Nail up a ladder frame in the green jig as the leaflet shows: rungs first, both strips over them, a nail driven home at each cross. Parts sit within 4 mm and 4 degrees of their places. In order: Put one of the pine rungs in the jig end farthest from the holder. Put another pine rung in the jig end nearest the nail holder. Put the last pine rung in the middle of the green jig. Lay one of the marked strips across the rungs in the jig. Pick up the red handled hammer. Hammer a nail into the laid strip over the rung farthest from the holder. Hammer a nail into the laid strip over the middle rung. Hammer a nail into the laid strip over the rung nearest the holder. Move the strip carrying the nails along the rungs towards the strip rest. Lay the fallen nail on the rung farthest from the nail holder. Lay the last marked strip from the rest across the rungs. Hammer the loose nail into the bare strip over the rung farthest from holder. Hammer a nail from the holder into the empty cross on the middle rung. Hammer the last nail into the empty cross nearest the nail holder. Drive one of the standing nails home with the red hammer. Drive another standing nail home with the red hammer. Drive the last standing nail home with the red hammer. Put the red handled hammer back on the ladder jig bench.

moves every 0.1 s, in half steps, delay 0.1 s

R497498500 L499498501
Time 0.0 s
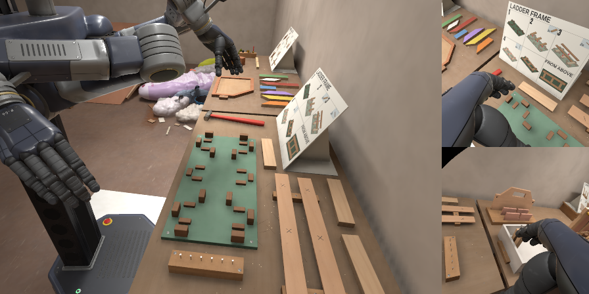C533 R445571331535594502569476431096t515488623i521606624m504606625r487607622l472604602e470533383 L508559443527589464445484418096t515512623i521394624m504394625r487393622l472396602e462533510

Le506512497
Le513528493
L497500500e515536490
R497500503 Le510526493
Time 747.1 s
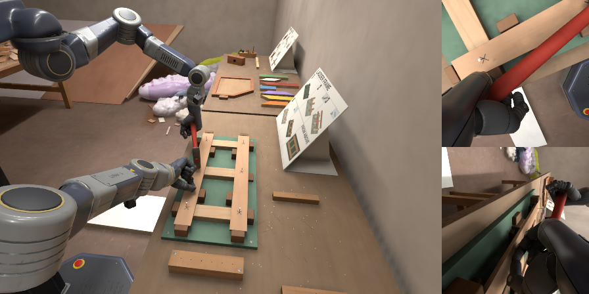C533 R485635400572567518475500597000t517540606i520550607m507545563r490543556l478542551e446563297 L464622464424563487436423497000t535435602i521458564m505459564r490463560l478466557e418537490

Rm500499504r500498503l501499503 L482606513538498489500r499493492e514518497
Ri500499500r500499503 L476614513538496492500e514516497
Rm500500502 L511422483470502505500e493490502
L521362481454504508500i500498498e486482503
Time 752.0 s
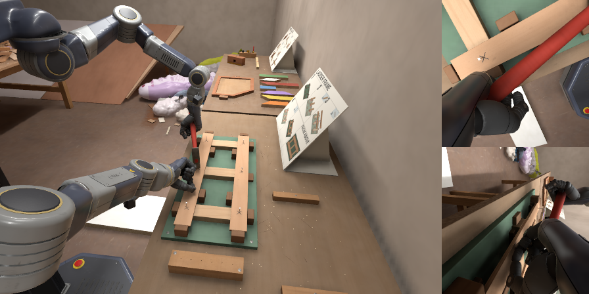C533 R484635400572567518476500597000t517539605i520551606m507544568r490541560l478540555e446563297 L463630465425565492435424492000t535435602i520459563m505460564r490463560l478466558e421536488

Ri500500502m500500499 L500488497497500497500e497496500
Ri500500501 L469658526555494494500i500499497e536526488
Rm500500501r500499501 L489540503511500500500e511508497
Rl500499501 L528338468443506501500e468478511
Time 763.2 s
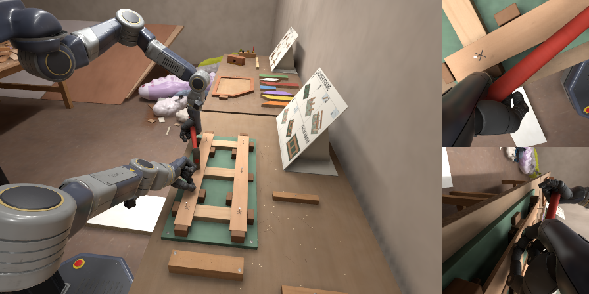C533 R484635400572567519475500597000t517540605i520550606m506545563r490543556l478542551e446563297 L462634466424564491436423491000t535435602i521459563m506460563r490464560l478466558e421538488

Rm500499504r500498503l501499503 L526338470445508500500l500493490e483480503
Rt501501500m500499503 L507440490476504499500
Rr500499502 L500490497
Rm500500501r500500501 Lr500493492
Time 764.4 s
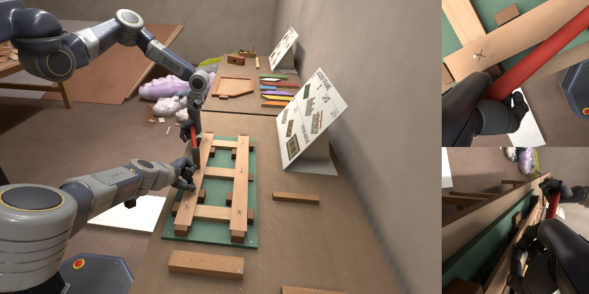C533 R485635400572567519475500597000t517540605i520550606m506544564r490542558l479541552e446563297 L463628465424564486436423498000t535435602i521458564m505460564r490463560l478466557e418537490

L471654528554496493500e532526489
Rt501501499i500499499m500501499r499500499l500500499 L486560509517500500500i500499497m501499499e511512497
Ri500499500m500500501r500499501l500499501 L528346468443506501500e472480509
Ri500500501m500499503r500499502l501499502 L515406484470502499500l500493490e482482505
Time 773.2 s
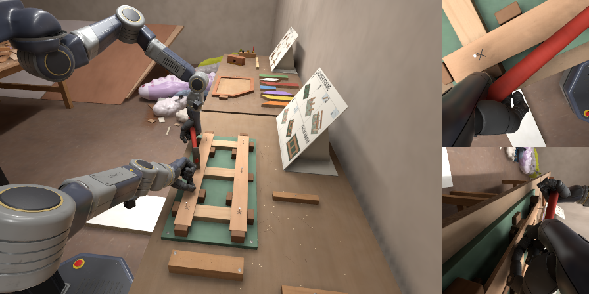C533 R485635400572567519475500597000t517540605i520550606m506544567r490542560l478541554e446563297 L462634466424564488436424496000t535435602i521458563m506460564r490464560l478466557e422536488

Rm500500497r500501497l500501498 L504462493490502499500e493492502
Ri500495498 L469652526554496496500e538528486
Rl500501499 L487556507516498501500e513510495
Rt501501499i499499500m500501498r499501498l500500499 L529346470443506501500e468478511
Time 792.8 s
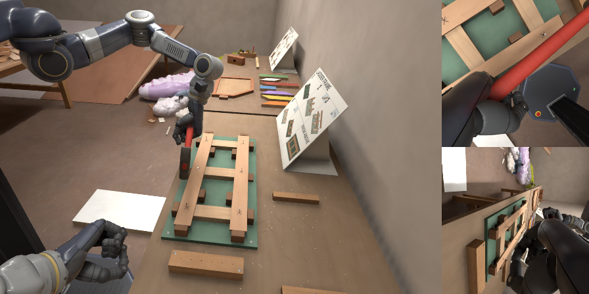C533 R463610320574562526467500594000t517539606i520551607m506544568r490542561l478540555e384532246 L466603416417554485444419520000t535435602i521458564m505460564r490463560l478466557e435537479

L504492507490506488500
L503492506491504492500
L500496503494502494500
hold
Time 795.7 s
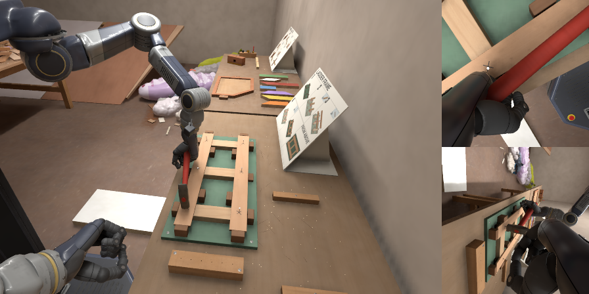C533 R463610320574562526467500594000t517539606i520551607m506544568r490542561l478540555e384532246 L464627422423564497436423502000t535435602i521458564m505459564r490463560l478466557e438538476

L474632527545490490500e542518465
L476608519534492496500e531518477
L519384477456510505500m501500498e464484529
L521370481458510504500r499493493e464482529
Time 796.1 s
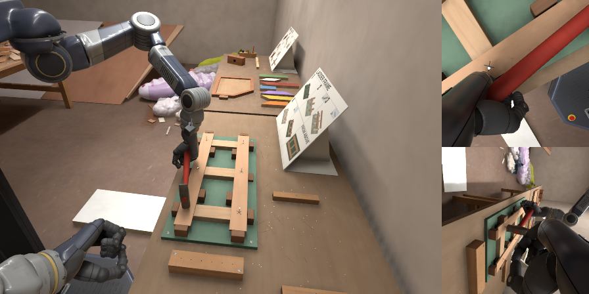C533 R463610320574562526467500594000t517539606i520551607m506544568r490542561l478540555e384532246 L464629422424565498435424499000t535435602i521458563m505459564r491463560l478466557e439538475

L485568513524496492500e522512483
L471644528546490492500m500499498e542520465
L505458491482504502500l500493491e488496510
L525344474446512507500e453478538
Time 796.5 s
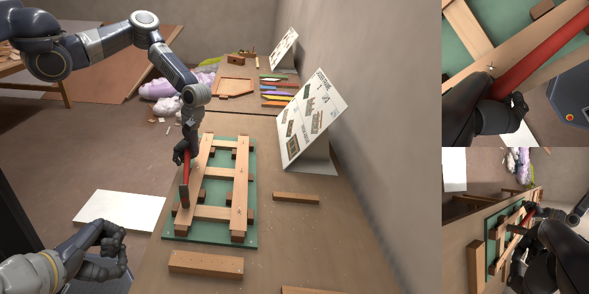C533 R462610320574562526467500594000t517539606i520551607m506544568r490542561l478540555e384532246 L463629422424566499434424498000t535435602i521458563m506460564r490463560l478466557e439538475

L499498501500500497500e503496497
L468660530555488492500e551528458
L490534504510498498500m499499499r499493492e510506493
L526338470444512507500e453478538
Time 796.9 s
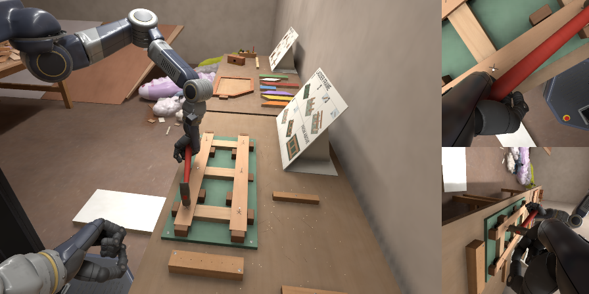C533 R462610320574562526467500594000t517539606i520551607m506544568r490542561l478540555e384532246 L464630423424565499435424497000t535435602i521458563m506460564r490463560l478466558e440538474

L510422490476506502500e478486517
L472636526545492490500i499500496e544520462
L478610520534494496500
L518392478462508505500i500499497m500499498
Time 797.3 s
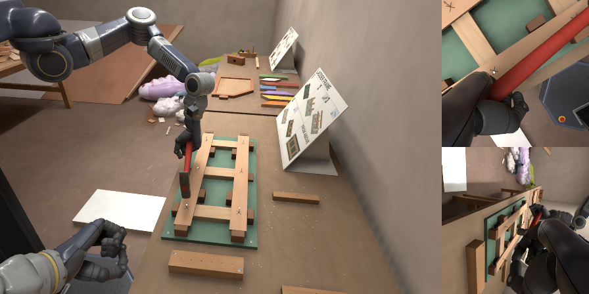C533 R462610320574562526467500594000t517539606i520551607m506544568r490542561l478540555e384532246 L464627422424565498435424500000t535435602i520458564m505460564r490463560l478466558e439536475

L521360478455510504500e461480532
L488548510515498493500l499493490e517502485
L470654529549490492500e549524461
L498488496493502502500m500498499e497502503
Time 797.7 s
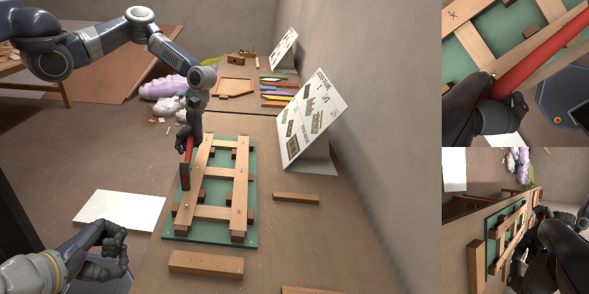C533 R462609320574562526467500594000t517539606i520551607m506544568r490542561l478540555e384532246 L465621421424565495435424506000t535435602i520458563m505460564r490463560l478466558e437535477

L528334471444512507500e453478538
L506460494487502499500r499493492e489488506
L468658530554488490500l500493490e551526458
L476614522538494495500m501499498e539518468
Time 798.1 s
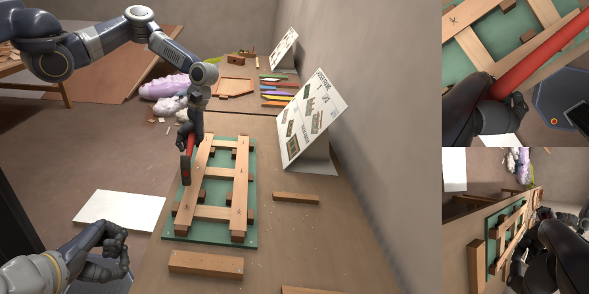C533 R463610320574562526467500594000t517539606i520551607m506544568r490542561l478540555e384532246 L467616420423564492436424511000t535435602i520458563m505459564r490463560l478466557e435534478

L510440487477506501500e478486517
L523348475449510507500r499493493e453476538
L518356476453512505500m500500498e461504535
L496494502499502499500e493528513
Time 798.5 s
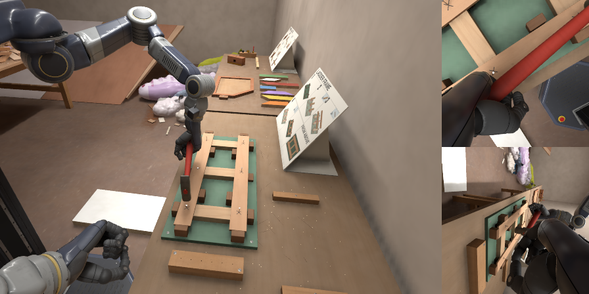C533 R463610320574562526467500594000t517539606i520551607m506544568r490542561l478540555e384532246 L466616420422563491437423512000t535435602i520458564m506459564r490463560l478466557e435534478

L477636525542490493500e532536481
L472672529555486492500i501498498e553532456
L500504497499500499500e501502499
L525322468439514508500e449476542
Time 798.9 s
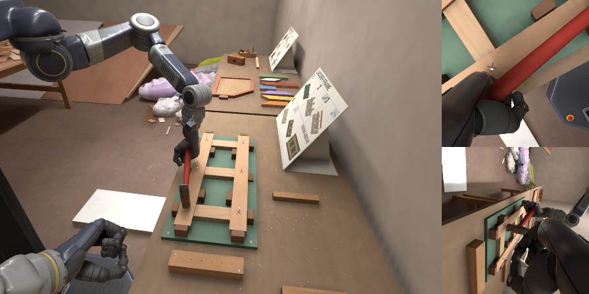C533 R463610320574562526467500594000t517539606i520551607m506544568r490542561l478540555e384532246 L464632423425566500434425496000t535435602i521458563m506460564r490464559l478466557e440540475

L511414488475506501500e479484516
L475634526545490490500r499493493e542520465
Ri500498499 L479606519534492496500m499499498e532520475
L518382476459510505500e467484526
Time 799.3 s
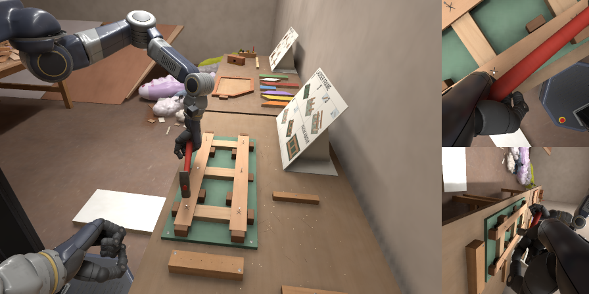C533 R462609320574562526467500594000t517539606i520551607m506544568r490542561l478540555e384532246 L464627422424565498435424500000t535435602i521457564m506460564r490463560l478466557e438539476

L530304468435514507500i499500497e456476535
L512380478458510501500i499500496r500493492e478494517
L498466496484504502500i499500496e494506506
Le499504501
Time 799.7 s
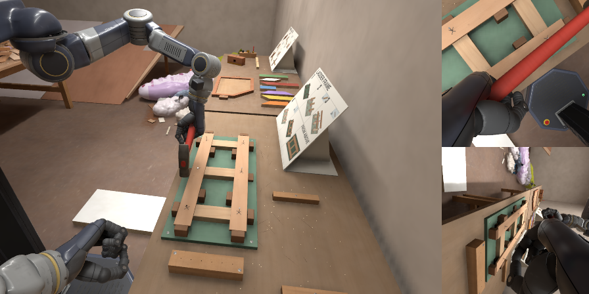C533 R463610320574562526467500594000t517539606i519551607m506544568r490542561l478540555e384532246 L468604417421560486438425524000t535435602i521457564m505460564r490463560l478466557e433536480

hold
Li500500495
hold
Lm501499498
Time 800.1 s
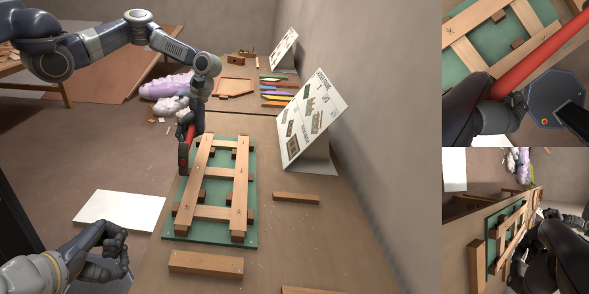C533 R463610320574562526467500594000t517539606i519551607m506544568r490542561l478540555e384532246 L468604417420559486440424525000t535435602i521457564m505460564r490463560l478466557e433536480

L497496500i500500495
hold
L492544509513496495500i500501495
L475662529552486489500m500499499e532516475
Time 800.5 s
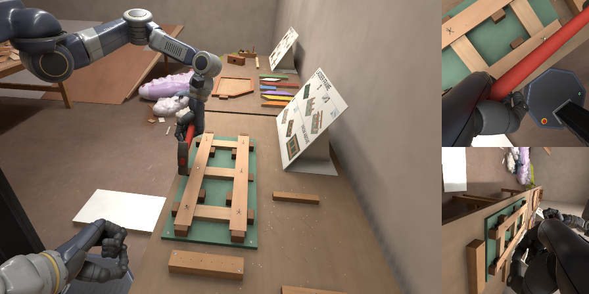C533 R463610320574562526467500594000t517539606i519551607m506544568r490542561l478540555e384532246 L468603417420559486440424525000t535435602i521458564m506460564r490463560l478466557e433536480

Ri501499499 L468700536565486487500i499500495e553526456
L496508502500502497500m500498499e499500501
L523338473444512504500r499493492e453482541
L504458496486502497500e486492512
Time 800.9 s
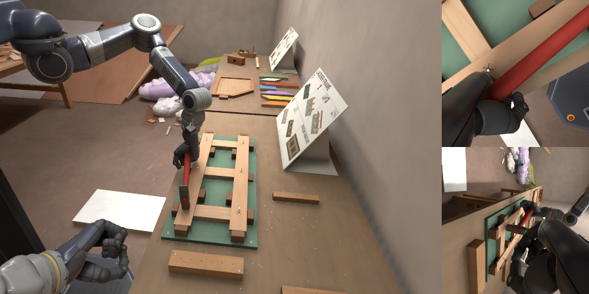C533 R463610320574562526467500594000t517539606i520551607m506544568r490542561l478540555e384532246 L465625421423564496436423504000t535435602i520459563m506459564r490463560l478466557e438538476

L471654533551488490500i500499497r499493492l499493491e547522459
L486570514521496498500i501498497e518514487
L526350470448512505500i501498497m499500498e457484536
L514400486468508502500i501498497l500493490e468480525
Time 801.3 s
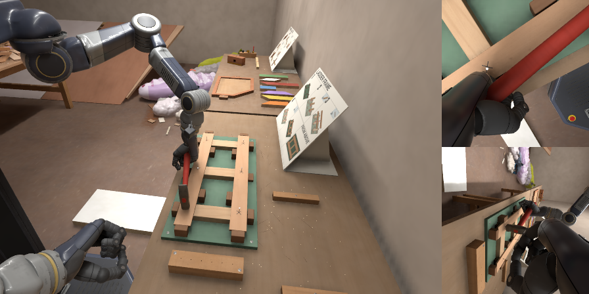C533 R463610320574562526467500594000t517539606i520551607m506544568r490542561l478540555e384532246 L464629422424565498435424501000t535435602i520459563m506459565r490463560l478466558e438539476

L477614525537492491500i500498497e535514469
L475622523538492495500e536520471
L515408481466508504500i500498498e472490523
L522362480453510505500i500497498r499493493
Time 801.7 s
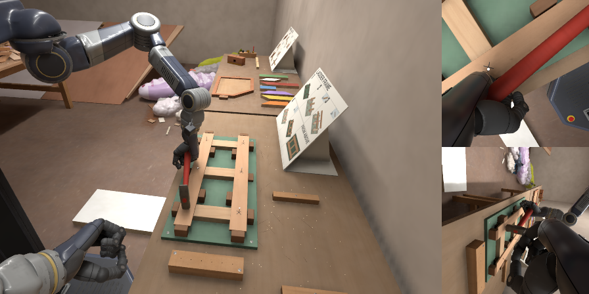C533 R462610320574562526467500594000t517539606i520551607m506544568r490542561l478540555e384532246 L464630422424565498435424500000t535435602i520459562m505460564r490464560l478466557e439539475

L490544510515498493500m501499498l500493490e515504487
L470650529549490492500e544526465
L500482494490502502500i501498498e496502504
L525340471446512507500e453478538
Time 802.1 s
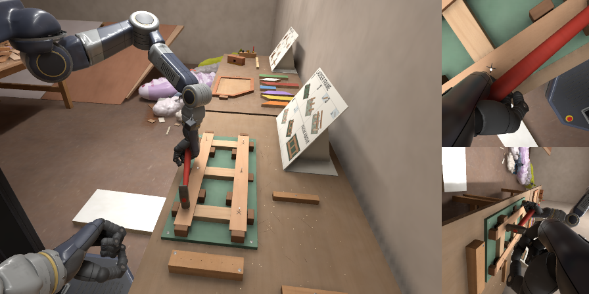C533 R462610320574562526467500594000t517539606i520551607m506544568r490542561l478540555e384532246 L464631422425566499434425499000t535435602i520458563m506460564r490463560l478466557e439539475

L501478499494502497500e494492503
L470658532552488492500e549526461
L486550509514496500500e515512490
L526342470445512506500e454478536
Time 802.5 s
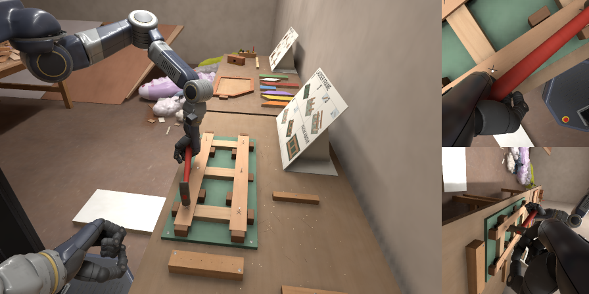C533 R462609320574562526467500594000t517539606i520551607m506544568r490542561l478540555e384532246 L464631423424565499435424498000t535435602i521458564m506460564r490463560l478466557e439539475

L511418488475506501500i500499497e474482519
L475630526545492490500e542520465
L478606520532494495500i499499497m499499498e532518475
Rt501502499i500498499 L518384476456510505500e464484529
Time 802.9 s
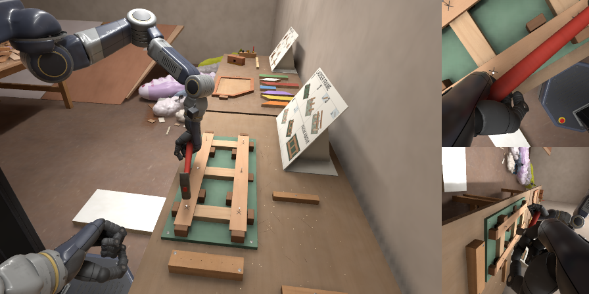C533 R462609320574562526467500594000t517539606i520551607m506544568r490542561l478540555e384532246 L464629422424565498435424500000t535435602i521457564m506460564r490463560l478466557e439538475

L519372480458510504500
L485568513524496492500i500500496m500499498l499493490e522510483
L471646528548490493500e546524464
L505464491484504502500e489496509
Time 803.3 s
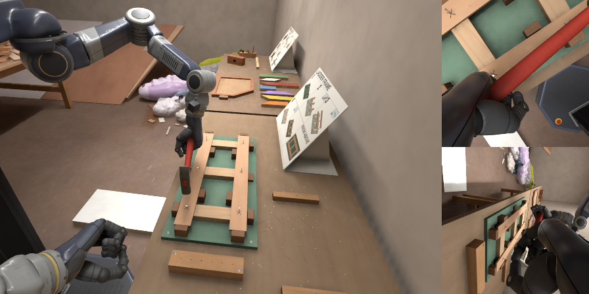C533 R462609320574562526467500594000t517539606i520551607m506544568r490542561l478540555e384532246 L465624421424565495435424505000t535435602i520458564m505460564r490463560l478466557e437537476

L526338473444512507500l500493490e451478539
L501482499494502497500e494492503
L470660532554488490500e551528458
L486554509517496500500i500499497r500493493e517512488
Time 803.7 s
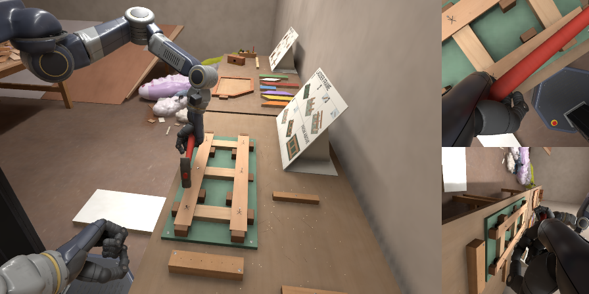C533 R463610320574562526467500594000t517539606i520551607m506544568r490542561l478540555e384532246 L466619420424564492435425511000t535435602i520458563m505460564r490463560l478466557e436535478

L525342468446512507500e453476538
L514404486469508501500e471482522
L478618523539492491500m501499498e537520469
L475624523540492496500e539524471
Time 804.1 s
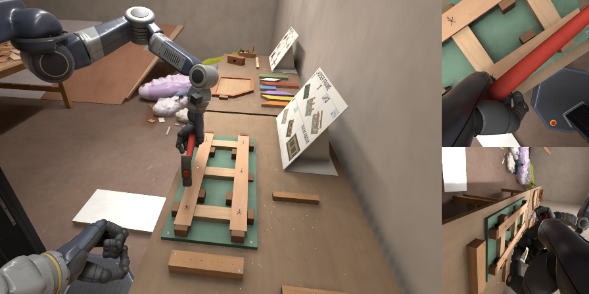C533 R463610320574562526467500594000t517539606i520551607m506544568r490542561l478540555e384532246 L467615419423563490436425515000t535435602i520459563m505460564r491463560l478466557e434535479

L512416481469508504500e474488522
L521352475451512505500m500499499r499493493l500493490e456476535
L493524504508498494500e508498491
L470658532552488492500e550528459
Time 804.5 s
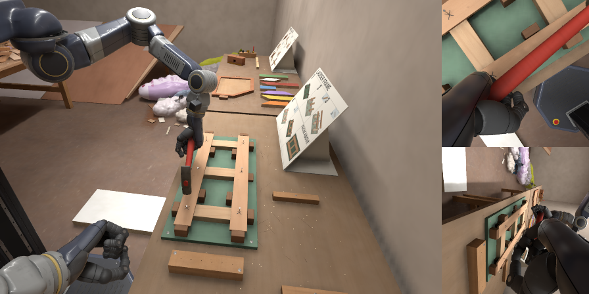C533 R463610320574562526467500594000t517539606i520551607m506544568r490542561l478540555e384532246 L467615419422562489437424517000t535435602i520458563m506460564r491463560l478466557e434535479

L494512500501500501500i501498498e504506498
L528334468442512508500e451478539
L507440493482506499500e483486512
L471648530549490489500r499493492e549520458
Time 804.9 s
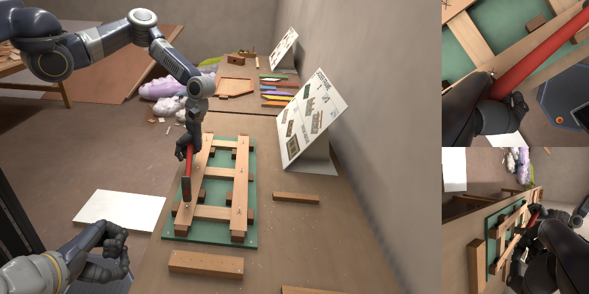C533 R463610320574562526467500594000t517539606i520551607m506544568r490542561l478540555e384532246 L467616419422561489438423516000t535435602i521458564m506459564r490463560l478466557e435535478

Ri500499500 L479594516528494497500m499499498e531518477
L521372473453510505500e460486533
L519372480458510504500i500499497
L483572515524496492500i499500496m500500498e525512480
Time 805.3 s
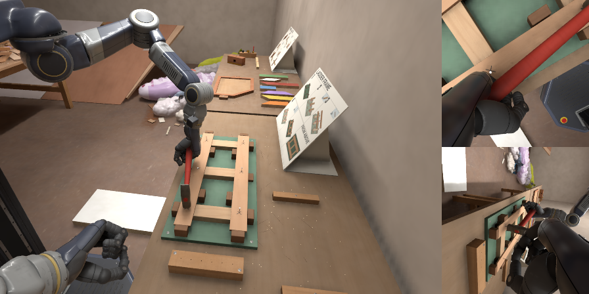C533 R463610320574562526467500594000t517540606i520551607m506544568r490542561l478540555e384532246 L466620420422562491437423512000t535435602i521457565m505459564r490463560l478466557e436536478

L470648529548490493500l499493491e547524462
L505466491486504500500e489496509
L526338473446512507500e451478539
L501480499496502499500r499493492e496492502
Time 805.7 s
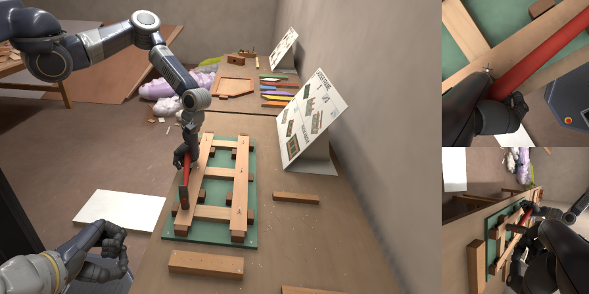C533 R463610320574562526467500594000t517540606i520551607m506544568r490542561l478540555e384532246 L465626421423564494436424507000t535435602i520458564m505460564r490463560l478466557e437536476

L470658532552488492500m500499498e553526456
L486554509516498498500l500493490e517512488
L526338467445512506500e451478539
L528312468438514507500e450476538
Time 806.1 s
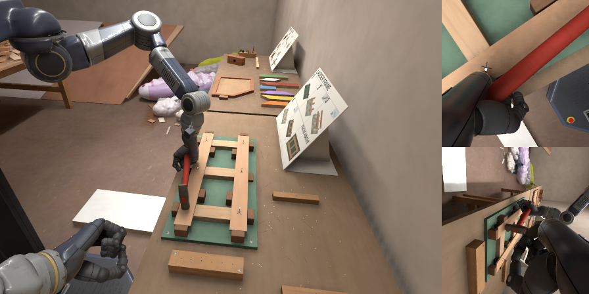C533 R463610320574562526467500594000t517540606i520551607m506544568r490542561l478540555e384532246 L464630422424565496435424503000t535435602i520458564m505460564r490463560l478466558e439537475

Ri500498499 L507404484466510501500m501499499
L498476496489502500500m501498499
L501494499494500500500
L501496499
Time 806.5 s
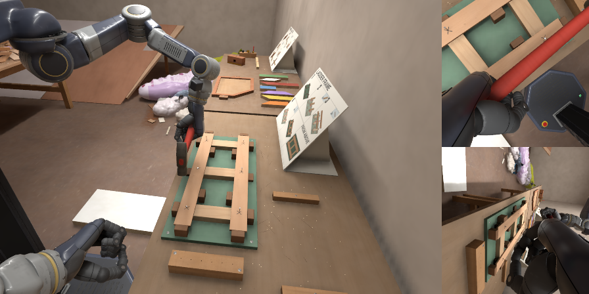C533 R462610320574562526467500594000t517540606i520551607m506544568r490542561l478540555e384532246 L467606418421559485439426527000t535435602i520458564m506460564r490463560l478466557e433533480

hold
Li501499496m500499498
L493516504503498497500
L479622525539490493500e526512481
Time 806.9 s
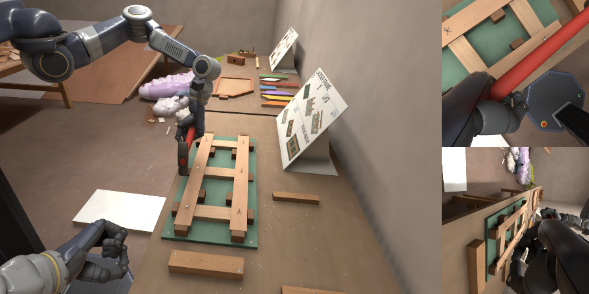C533 R463610320574562526467500594000t517540606i520551607m506544568r490542561l478540555e384532246 L468606417421559485439425527000t535435602i521458564m506460564r490463560l478466557e433534480

L463718542573482490500m499499498e565528446
L483580517527494495500e522510483
L522354474448512503500e449478542
Ri500499499 L515386484463508501500i500499497
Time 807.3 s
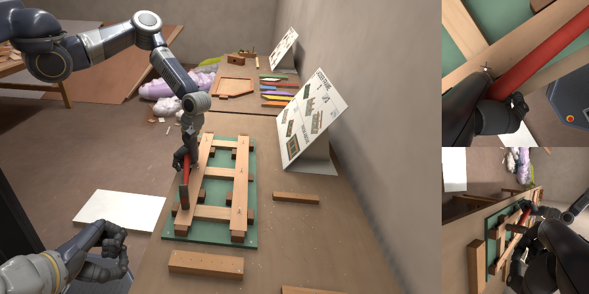C533 R463610320574562526467500594000t517540606i520551607m506544568r490542561l478540555e384532246 L464631422423564496436423502000t535435602i521458563m505460564r490463560l478466558e439537475

L481598520532494492500e533512471
L471660530552490492500
L499508501501502499500i499498498
L519372480456508505500m501498499r499493493e456480538
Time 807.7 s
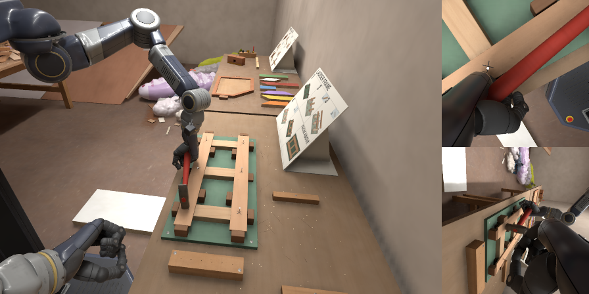C533 R462610320574562526467500594000t517540606i520551607m506544568r490542561l478540555e384532246 L463634423425566499434425499000t535435602i521459563m505460564r490464560l478466558e440537473

L522334471444512507500e456490538
L504444490480506500500i500499497e483522520
L481600520534492494500m500499498e522534488
L470686535561484492500e556538456
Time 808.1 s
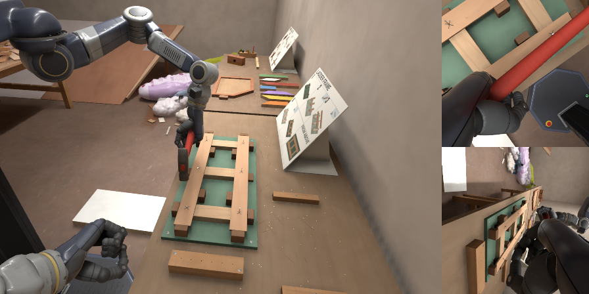C533 R462609320574562526467500594000t517540606i520551607m506544568r490542561l478540555e384532246 L466613419422562488437425521000t535435602i520458564m506459564r490463560l478466557e433536480

L492564512520496497500e521514484
L522358474451510505500e458482535
L518366478i501499497m500500498e462476528
L485568513524496492500l499493490e522504480
